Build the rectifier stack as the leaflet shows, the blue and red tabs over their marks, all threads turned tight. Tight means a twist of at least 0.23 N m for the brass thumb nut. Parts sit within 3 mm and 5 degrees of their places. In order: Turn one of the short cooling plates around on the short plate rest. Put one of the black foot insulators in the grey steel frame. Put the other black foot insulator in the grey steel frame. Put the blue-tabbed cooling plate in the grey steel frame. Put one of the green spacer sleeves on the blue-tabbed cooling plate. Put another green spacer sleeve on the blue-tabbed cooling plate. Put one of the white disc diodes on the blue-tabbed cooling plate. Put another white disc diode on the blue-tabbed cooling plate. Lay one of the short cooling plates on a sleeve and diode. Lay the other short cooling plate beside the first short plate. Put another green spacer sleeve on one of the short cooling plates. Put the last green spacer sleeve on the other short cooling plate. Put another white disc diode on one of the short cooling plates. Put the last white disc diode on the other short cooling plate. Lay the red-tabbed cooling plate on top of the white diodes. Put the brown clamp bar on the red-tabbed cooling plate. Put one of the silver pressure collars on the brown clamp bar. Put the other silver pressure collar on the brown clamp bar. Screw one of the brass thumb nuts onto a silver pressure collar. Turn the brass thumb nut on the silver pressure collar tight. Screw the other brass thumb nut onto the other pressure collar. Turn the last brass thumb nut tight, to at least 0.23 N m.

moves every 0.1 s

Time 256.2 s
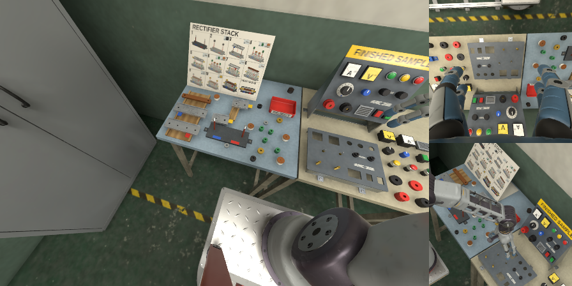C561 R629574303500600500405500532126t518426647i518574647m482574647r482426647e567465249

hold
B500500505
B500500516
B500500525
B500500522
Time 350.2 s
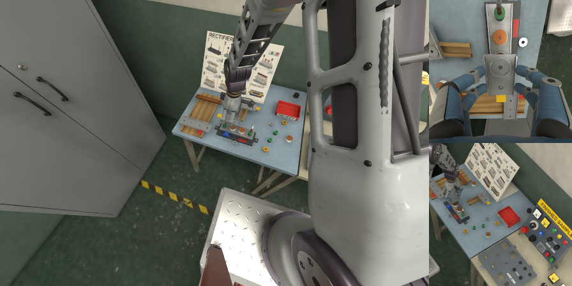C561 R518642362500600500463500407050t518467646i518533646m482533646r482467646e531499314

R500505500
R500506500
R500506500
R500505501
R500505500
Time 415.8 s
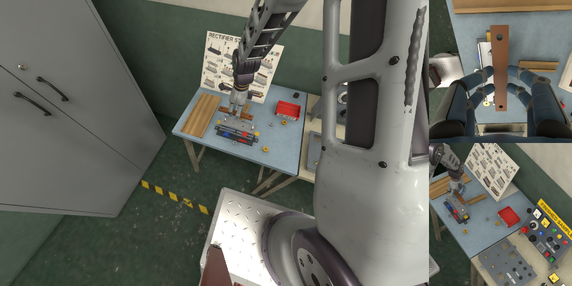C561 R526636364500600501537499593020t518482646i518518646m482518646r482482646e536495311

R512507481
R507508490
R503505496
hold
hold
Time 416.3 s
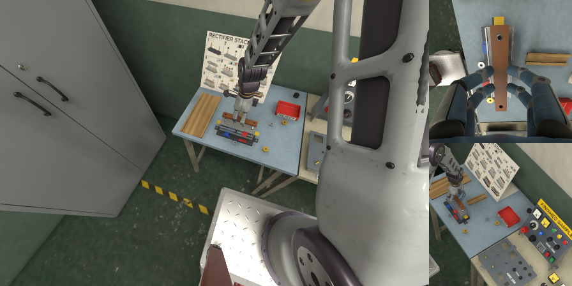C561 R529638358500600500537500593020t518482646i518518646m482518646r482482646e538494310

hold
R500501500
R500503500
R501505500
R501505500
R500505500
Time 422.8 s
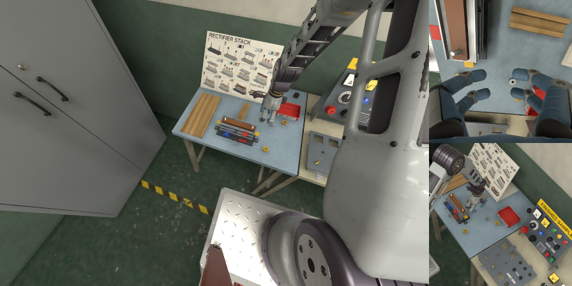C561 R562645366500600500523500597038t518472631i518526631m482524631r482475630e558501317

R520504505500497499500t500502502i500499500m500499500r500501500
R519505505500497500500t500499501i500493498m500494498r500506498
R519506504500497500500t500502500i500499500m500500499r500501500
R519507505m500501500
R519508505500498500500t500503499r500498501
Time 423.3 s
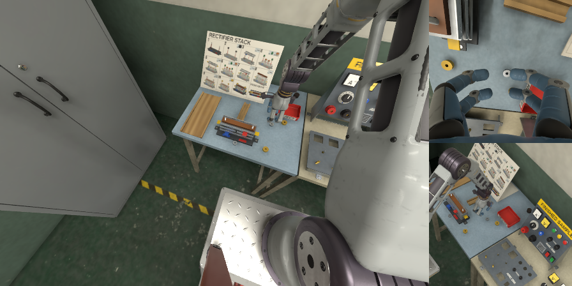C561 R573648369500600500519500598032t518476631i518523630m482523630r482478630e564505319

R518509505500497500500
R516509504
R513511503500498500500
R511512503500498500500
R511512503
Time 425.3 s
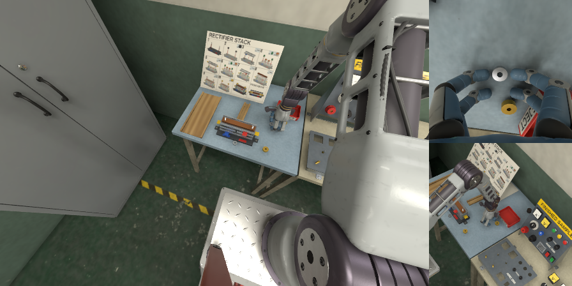C561 R584672372500600500512500599031t518476631i518523630m482524630r482477630e574525329

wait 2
Rt500504500i500497500m500497500r500503500
R500500500t500507500i500493500m500493500r500507500
Rt500510500i500490500m500490500r500510500
R500501500t500499500i500499500m500499500r500501500
Rt500500499i500496498m500497498r500503498
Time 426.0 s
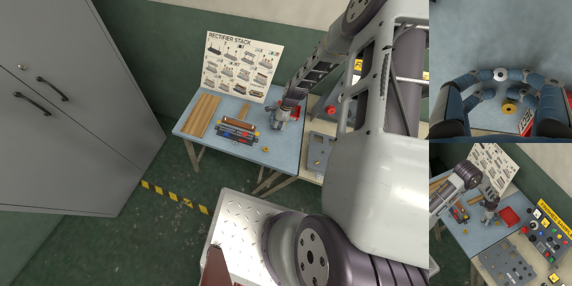C561 R584672372500600500512500599020t518483631i518518631m482516630r482484630e574525329

R500501499t500502497i500493495m500495496r500505496
Rt500505497i500492495m500492495r500507495
Rt500507498i500491497m500492497r500508497
Rt500507498
Rt500507498i500491497
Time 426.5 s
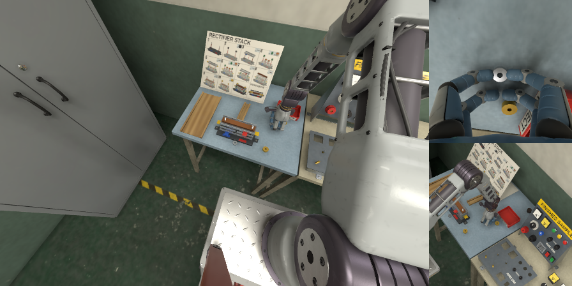C561 R584672372500600500512500599018t518483630i518517630m482509626r482491626e574525329

Rt500508497i500489496m500497500r500503500
R498495499
R495484497
R488474493500498500500
R478467488500497500500
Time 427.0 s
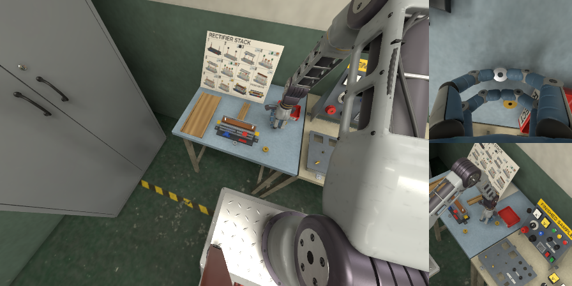C561 R581666370500600500511500599018t518484630i518517631m482507626r482493626e572519327

R469466483500496500500
R463466479500496500500
R461468478499496500500
R461468478499496500500
R464471479500496500500
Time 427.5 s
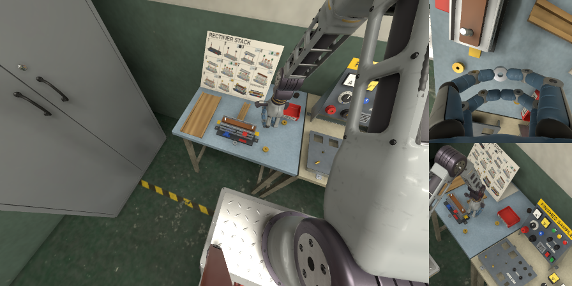C561 R563648360501600500503500600018t518484630i518517631m482507626r482493626e558501317

R466475480500496501500
R472485484499497501500
R481498489
R489506493
hold
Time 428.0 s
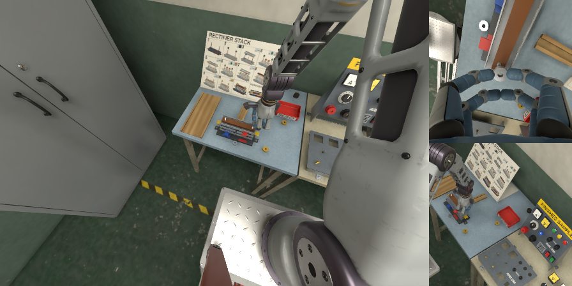C561 R550643352500600500499500600018t518484630i518517631m482507626r482493626e550494311

hold
hold
Ri500488494
R500501500
R499502500
R499504500500499500500
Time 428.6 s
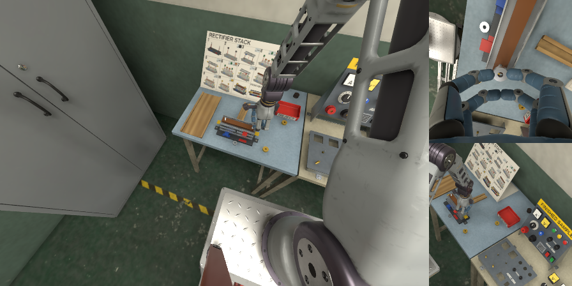C561 R550643352500600500499500600018t518484630i518517631m482507626r482493626e550495312

R500505500
R500506500
R500505500
R500505500
R500505500
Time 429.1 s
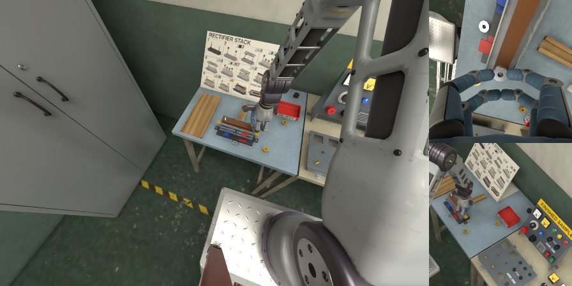C561 R550646352500600500498500600018t518484630i518517631m482507626r482493626e550497314

R500506500
R500506500
R500506500
R500505500
R500505500
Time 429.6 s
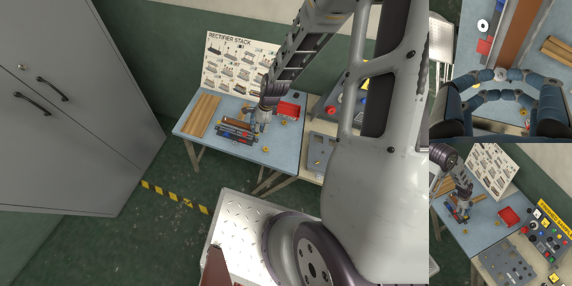C561 R550649352500600500498500600018t518484630i518517631m482507626r482493626e550499316

R500505500
R500505500
hold
R500500500
hold
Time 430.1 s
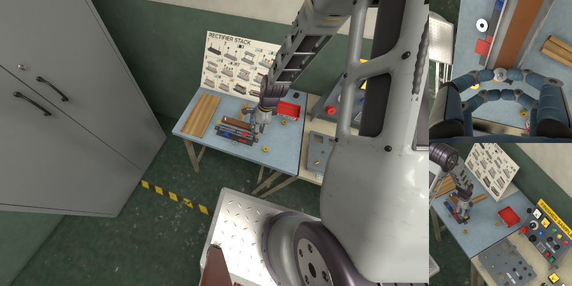C561 R550650352500600500499500600018t518484630i518517630m482507626r482493626e550500316

R500500499
hold
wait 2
Rt500504499i500494498
Rt500499500i500499500m500499500r500501500
Ri500501500m500501500r500499500
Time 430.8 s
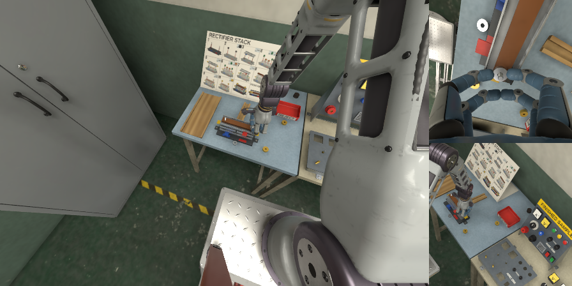C561 R550650352500600500498500600019t518483631i518518631m482507626r482493626e550500316

R500500500
Rt500499500i500501500m500502500r500498500
Ri500501500m500502500r500498500
Rt500495500i500505500m500506501r500494501
R499498499500498500500t500493500i500509500m500512503r500488503
R491486495500490500500t500495500m500512503r500488503
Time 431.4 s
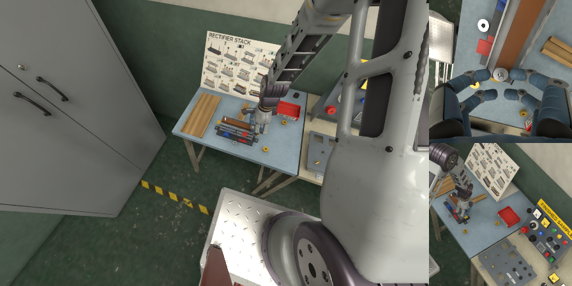C561 R549649351500600500496500600032t518476631i518524631m482515628r482485628e550499316

R481475491500481500500t500498500i500504500m500510503r500490503
R468475484501470500500t500501500i500499500
R459484478500461500500i500497500r500497501
R455501476500456500500
R459519479500455500500
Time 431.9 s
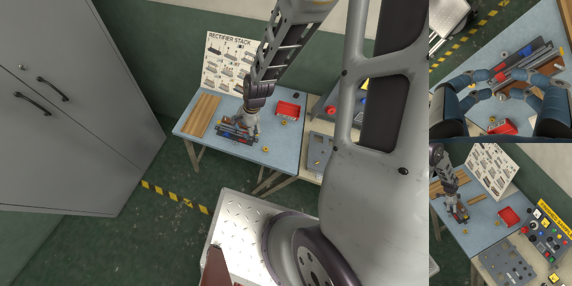C561 R530643342500600501437500577032t518477631i518524631m482523630r482477630e539491307

R471535485499458500500
R484542491499464500500m500501500
R494539496500475500500
R498530498500484500500
R499517500500492500500
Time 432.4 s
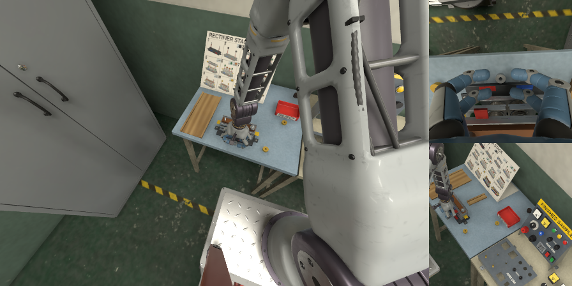C561 R524661338500600500407501537031t518477631i518524631m482524630r482477630e530505318

hold
hold
hold
R501513499
R501526499
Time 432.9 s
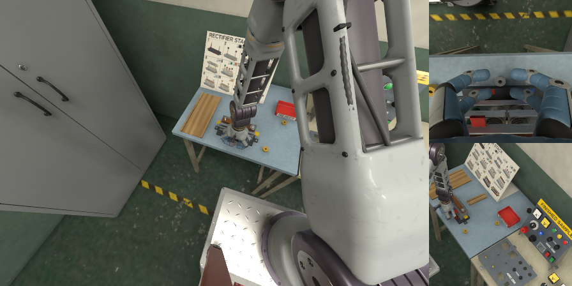C561 R524665338500600500407500537031t518477631i518524631m482524630r482477630e529508320

R500527499
R500518500
R500510500
hold
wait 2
Rt500503500i500497500m500497500r500503500
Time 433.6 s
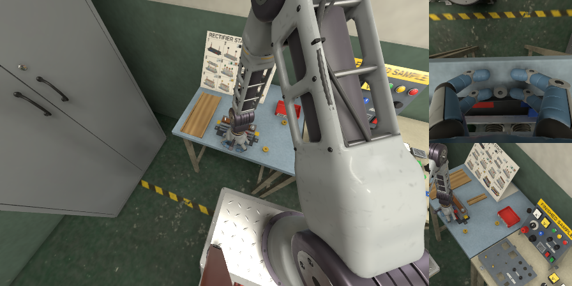C561 R524672338500600500407500537031t518477630i518523630m482523630r482477630e528515325

Rt500507500i500493500m500494500r500507500
Rt500510500i500490500m500490500r500510500
Rt500499500i500499500m500499500r500501500
Rt500500499i500497498m500496498r500504498
Rt500501498i500495497m500493496r500507496
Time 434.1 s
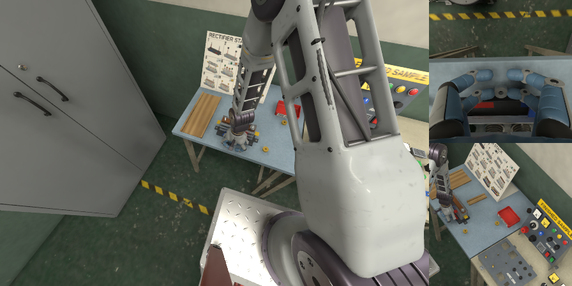C561 R524672338500600500407500537019t518482630i518517629m482518630r482483630e528515325

Rt500505498i500492496m500491496r500509496
Rt500506498i500492497m500490496r500510496
hold
hold
Ri500499500
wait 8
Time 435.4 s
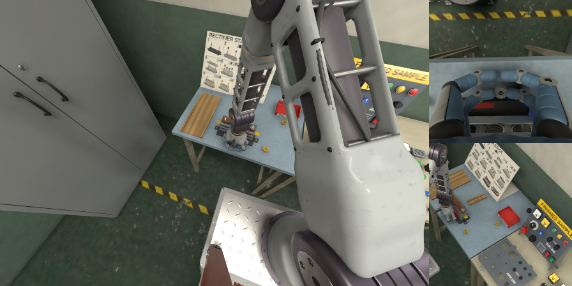C561 R524672338500600500407500537004t518489627i518508626m482517629r482484630e528515325

R500488500
R500474500500502500500
R500459501500512500500
R498451503500524500500
R493449511500534500500
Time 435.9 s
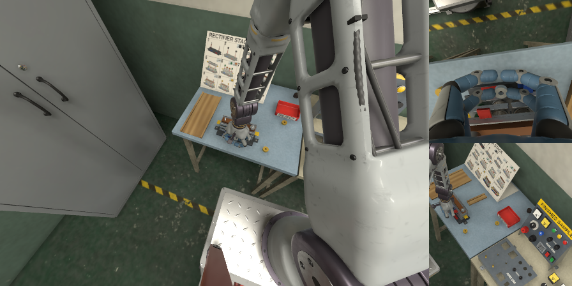C561 R524656338500600500415500553004t518489627i518508626m482517630r482484630e530502316

R486454523500541500500
R479466535500545500500
R474478542500545501500
R474489544500540501500
R477495539500532500500
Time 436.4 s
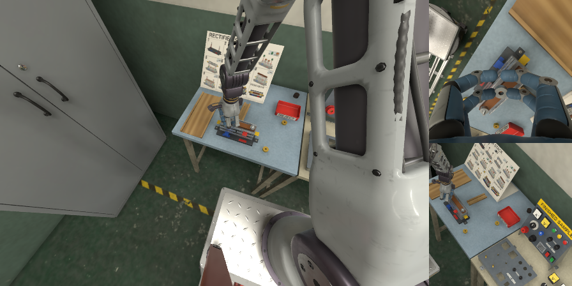C561 R513640356500600500475500597004t518489627i518508626m482517630r482484630e528496310

R483503528500522500500
R490510516500514500500
R496509507500507500500
hold
hold
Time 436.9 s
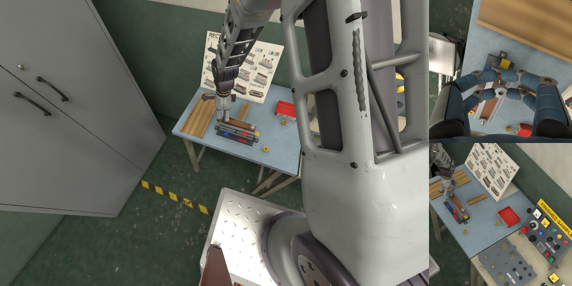C561 R508643364500600500499500600004t518489627i518508626m482517630r482484630e525502314

hold
R500501499
R499503499
R499504499
R500505500
R500505500
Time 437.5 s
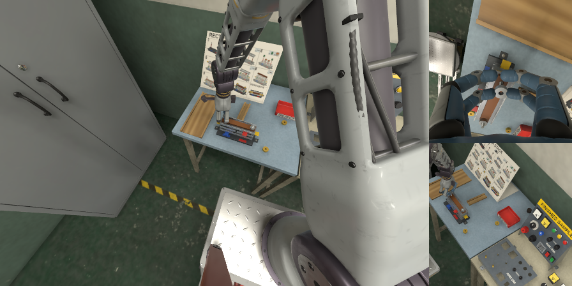C561 R508644364500600500499500600004t518489627i518508626m482517630r482484630e524503315

R500506500
R500505500
R500505500
R500506500
R500506500
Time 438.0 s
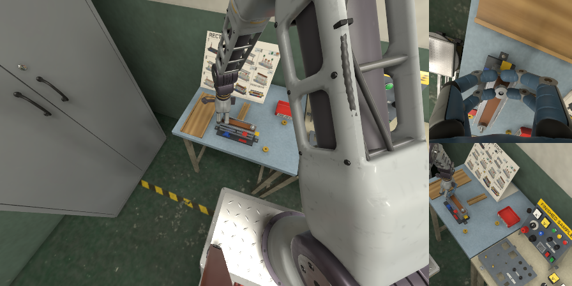C561 R508647364500600500499500600004t518489627i518508626m482517630r482484630e524505316

R500506500
R500506500
R500506500
R500505500
R500504500
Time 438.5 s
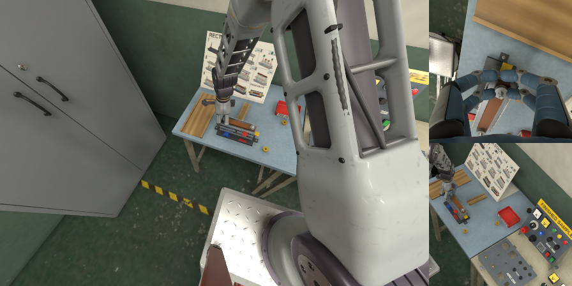C561 R508650364500600500499500600004t518489627i518508626m482517630r482484630e524507318

hold
R500500500
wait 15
R500500499t500499500i500501500m500491496r500508496
Rt500495501i500506502m500496498r500503498
Rt500489503i500513504m500504500r500495500
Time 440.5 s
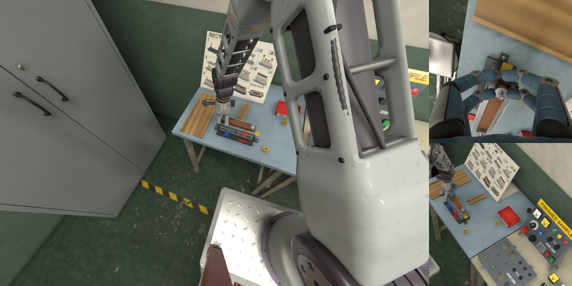C561 R508650364500600500499500600009t518486628i518511627m482518630r482484630e523507318

Rt500487503i500517504m500508501r500490501
Rt500490502m500509501r500490501
Rm500509501r500492501
R500500501500499501500t500498501r500497501
R501498500500498501500t500499500m500503500r500499500
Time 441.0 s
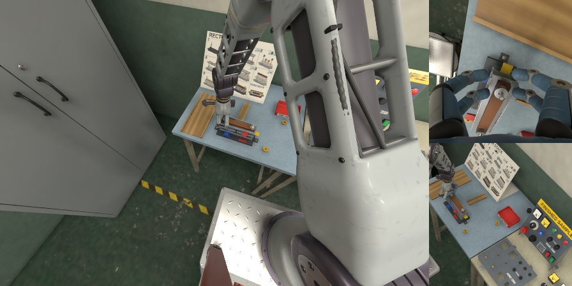C561 R508650364500600500498500600036t518474631i518526630m482528630r482473631e524507318

R507487496500492500500m500499500
R516476491500483500500
R529475485500473500500
R540482480500465500500
R545489477500459499500
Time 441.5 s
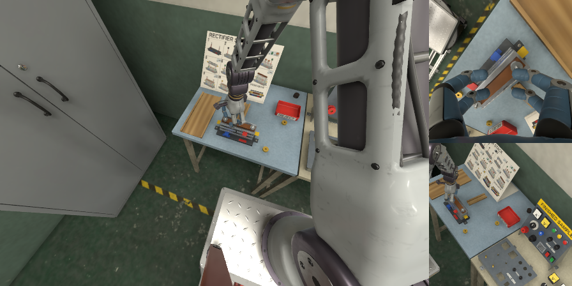C561 R522641357499600500455500589037t518474630i518526630m482527630r482474630e532497312

R546494476500456499500
R546496475500454500500
R547497475499452500500
R546500476500451499500
R545505477500452499500
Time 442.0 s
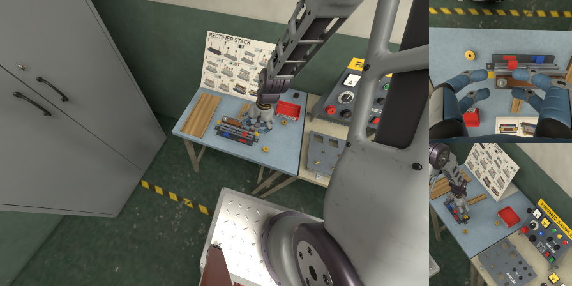C561 R546639344499600500403499524037t518474630i518526630m482527630r482474630e547490307

R542515478500454499500
R537526480499457499500
R527535485500462499500
R517538491500468499500
R508535496500477499500
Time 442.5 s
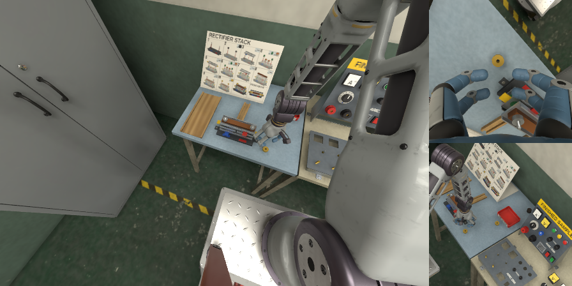C561 R561655336500600500410500457037t518474630i518526630m482527630r482474630e559498315

R503527499500485500500
R501514500500492500500
hold
hold
hold
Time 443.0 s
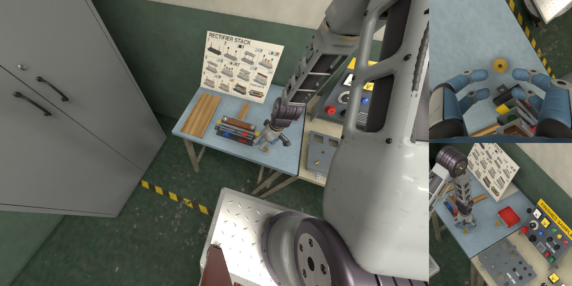C561 R561660336500600500414500449037t518474630i518526630m482527630r482474630e560505319

R500514500
R500527500
R500528500
R500518500
R500509500
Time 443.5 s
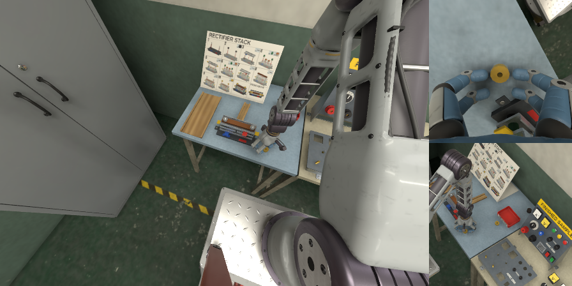C561 R561671336500600499414500449037t518474630i518526630m482527630r482474630e561513325

R500503500
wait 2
Rt500504500i500497500m500497500r500503500
Rt500507500i500493500m500493500r500507500
Rt500510500i500490500m500490500r500510500
Rt500499500i500499500m500499500r500501500
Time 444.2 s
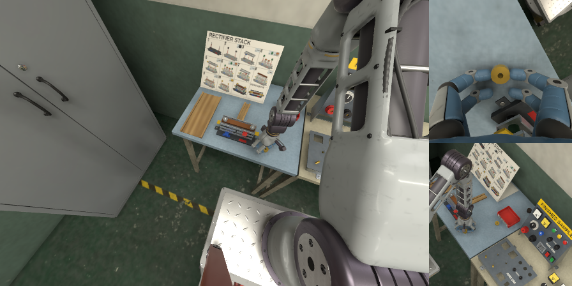C561 R561671336500600500414500449025t518480631i518521631m482520630r482480630e561514326

Rt500500498i500497498m500498498r500502498
Rt500502497i500493496m500496497r500504497
Rt500505497i500491495m500492496r500508496
hold
R500495500t500507498i500490497m500493498r500507498
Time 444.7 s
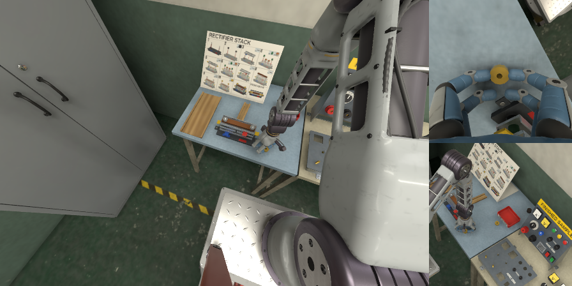C561 R561671336500600500414500449024t518479629i518519629m482514626r482486627e561514326

R500485500t500508498
R499472501
R498462502500501500500t500508497i500489496m500498500r500502500
R494456507
R489455512
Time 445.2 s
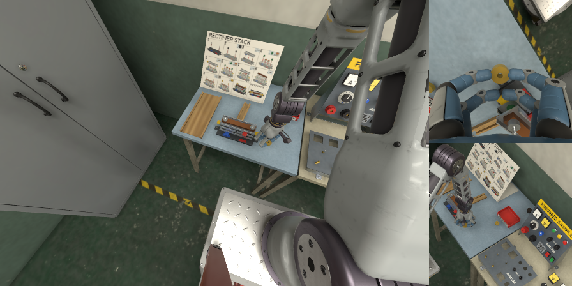C561 R560653338500600500414500449023t518480630i518519630m482509626r482491626e559501317

R482461519
R475470526500501500500
R471481530
R472490529
R477496524
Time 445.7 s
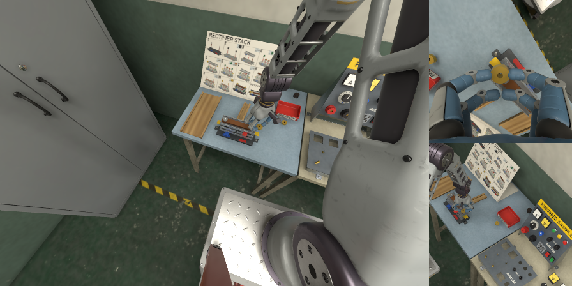C561 R547642352500600500413500450023t518480631i518519630m482509626r482491626e549493310

R483500518
R490501511
R496502505
hold
R500500500
hold
R500501500
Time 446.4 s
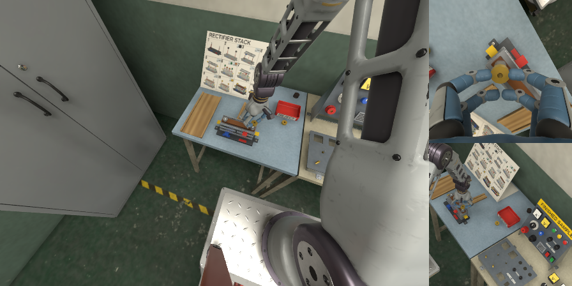C561 R543642356500600500413500450023t518480631i518519630m482509626r482491626e546495312

R500502500
R500504500
R500504500
R500504500
R500504500
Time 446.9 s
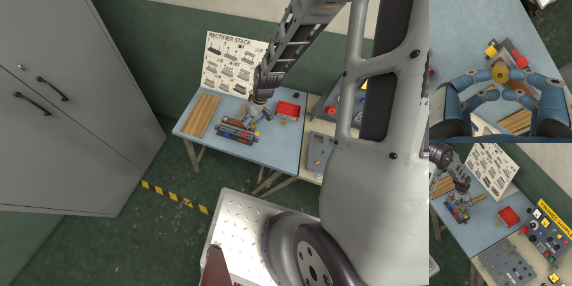C561 R543644356500600500413500450023t518480631i518519630m482509626r482491626e546496313

R500505500
R500505500
R500504500
R500504500
R500503500
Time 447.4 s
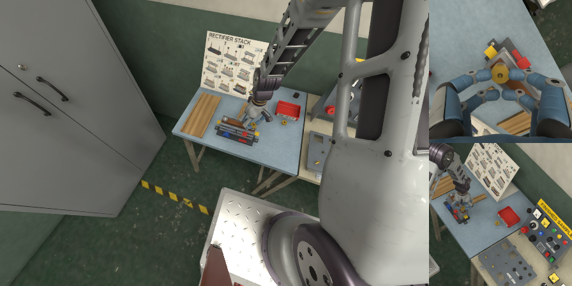C561 R543646356500600500413500450023t518481630i518519630m482509626r482491626e546498315

hold
R500500500
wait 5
R503500501500523500500t500510495i500485493m500497499r500503499
R506500501500547500500m500496498r500504498
R508500500500557500500
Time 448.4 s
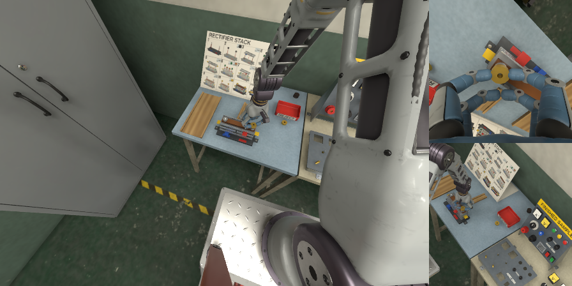C561 R544646356500600500402500480023t518481630i518519630m482507625r482493625e546498315

R508500499500557501500i500485493m500498499
R508500497500557501500
R507500496500557500500
R506500494500557500500
R504500493500558500500
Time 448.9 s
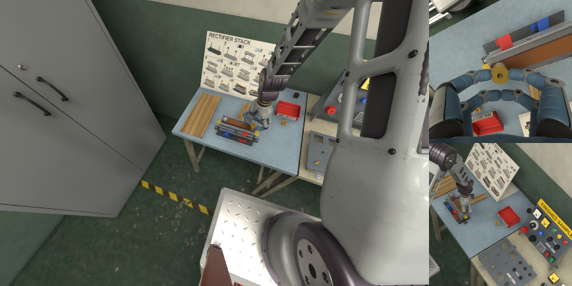C561 R548646355500600500433500574022t518481630i518519630m482507625r482493625e549498315

R503500492500558500500
R501500492500557500500
R499500492500557500500
R498500492500557500500
R496500493500557500500
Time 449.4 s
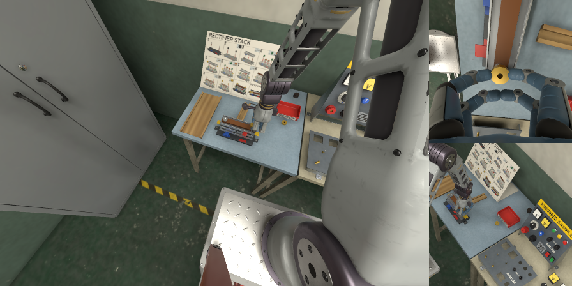C561 R549646351500600500530500595023t518481630i518519631m482507625r482493625e550497313

R494500493500557500500
R493500495501558500500
R492500496500558500500i500485493m500499500r500501500
R491500498500557500500
R491500500500557500500
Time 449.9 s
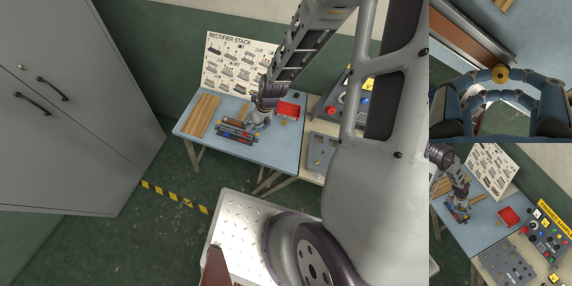C561 R546646347500600500598500521022t518481630i518519631m482507625r482493625e548496313

R491500502500557500500
R491500504500557500500
R492500505500557500500
R493500506500557500500t500509496i500486494m500499500r500501500
R494500508500557500500
